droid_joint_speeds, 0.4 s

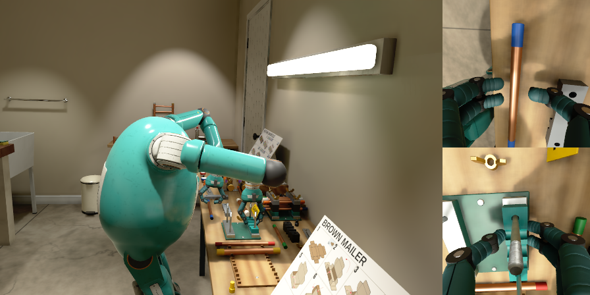R joints 83 36 -81 106 76 -82 96, 383 -36 37, 1 -2 -100, 99 -14 1, 27, tips 0 -22 145, 12 22 147, -12 22 147. L joints 95 70 -113 134 -100 58 73, 266 232 24, -15 2 -99, 98 -14 -16, 30, tips 0 24 129, 12 -23 131, -12 -23 131. Torso joints 477. Base. Camera -98 -1307 607, 25 95 -19, 97 -25 3

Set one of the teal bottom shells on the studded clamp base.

[0.02, 0.01, 0.02, 0.02, 0.03, -0.02, 0.01, 0.65, 0.000, -0.023, 0.001, 0.000, 0.023, 0.001, 0.000, 0.023, 0.001, 0.00, 0.00, 0.00, 0.00, 0.00, 0.00, 0.00, 0.76, 0.000, 0.000, 0.000, 0.000, 0.000, 0.000, 0.000, 0.000, 0.000, 0.000, 0.000, 0.000, 0.000]
